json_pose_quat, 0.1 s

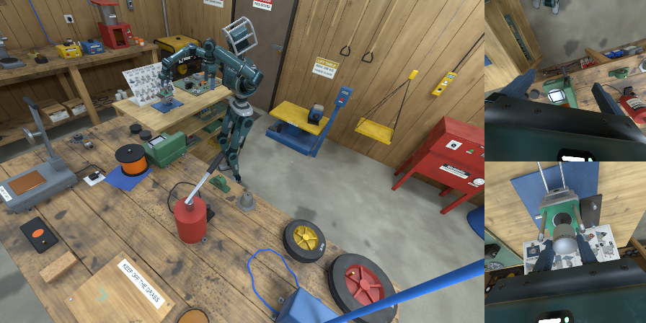R 577 -306 1062, 16 -27 -95, 86 51 0, 43. L 389 357 1352, 1 0 -100, 0 100 0, 110. Base. Camera 767 1513 1887, -37 -62 -69, -90 41 12
{"right": {"position": [0.577, -0.306, 1.062], "rotation": [0.140, 0.489, 0.857, -0.077], "gripper": 0.043}, "left": {"position": [0.389, 0.357, 1.352], "rotation": [0.003, -0.001, 1.000, -0.001], "gripper": 0.110}, "base": [0.000, 0.000, 0.000]}

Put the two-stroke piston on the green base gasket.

{"right": {"position": [0.580, -0.305, 1.058], "rotation": [0.139, 0.489, 0.858, -0.077], "gripper": 0.033}, "left": {"position": [0.390, 0.357, 1.351], "rotation": [0.002, -0.001, 1.000, -0.001]}}
